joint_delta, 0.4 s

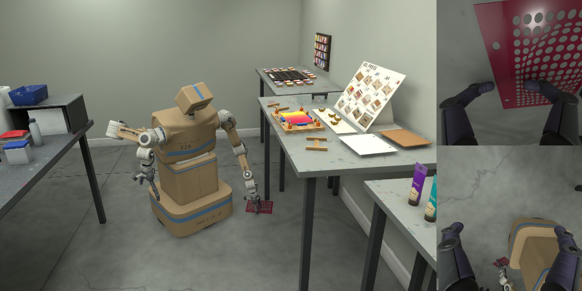R joints 170 51 -142 106 -84 33 -57, 397 -431 537, -14 0 -99, -98 -12 14, 126, tips 0 -87 138, 0 87 138. L joints 22 23 -30 57 -4 -40 -13, 323 397 1, 16 20 -97, -65 76 5, 47, tips 0 32 130, 0 -32 130. Torso joints 8. Base. Camera 1831 -901 1412, -77 50 -40, 56 83 -6

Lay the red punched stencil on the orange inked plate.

Rt500499500i500500500 L494505499500504504499499t500500500i500501500 B500500500
